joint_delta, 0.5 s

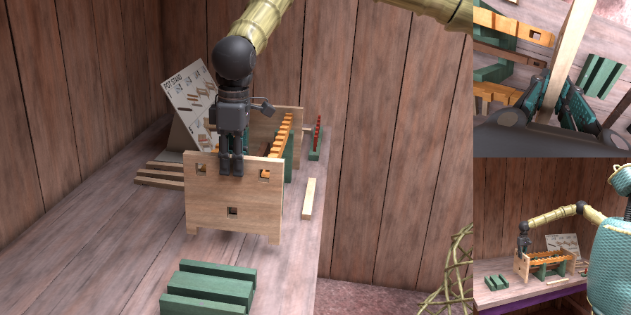R joints 109 19 61 92 -72 -68 -101, 779 28 212, 1 0 -100, 25 97 0, 20. Torso joints 725. Base. Camera 808 926 621, -4 -92 -40, -100 4 0

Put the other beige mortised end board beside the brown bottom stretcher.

R492500488503492515502480 B500500500
